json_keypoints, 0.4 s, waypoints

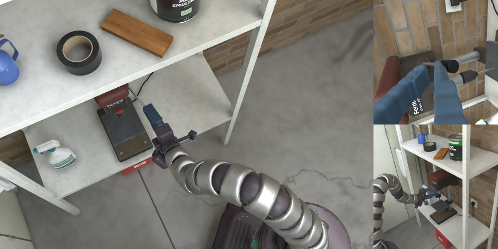R 671 -275 906, 70 -65 -31, -23 21 -95, 12. Camera 367 215 2319, 10 -32 -94, -95 -32 1
{"arm": {"points": [587.3, -197.3, 942.4, 674.7, -278.2, 920.7, 667.5, -271.6, 890.4]}}

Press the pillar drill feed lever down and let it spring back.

{"arm": {"points": [609.7, -218.3, 869.5, 696.9, -299.2, 847.2, 689.6, -292.5, 817.0]}}
